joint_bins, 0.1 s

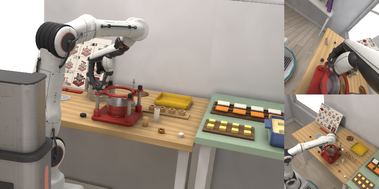R joints 26 3 91 0 114 -138, 501 -62 156, 0 3 -100, 26 96 3, 7, tips 22 51 176, 34 82 178, 9 77 177, -14 61 80, -31 59 72. Torso joints 285. Base. Camera -944 -441 596, 95 13 -30, 16 -98 8

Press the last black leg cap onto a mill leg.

128 128 129 129 126 128 0 128 128 128 128 128 128 128 128 128 128 128 128 128 128 128 128 128 128 128
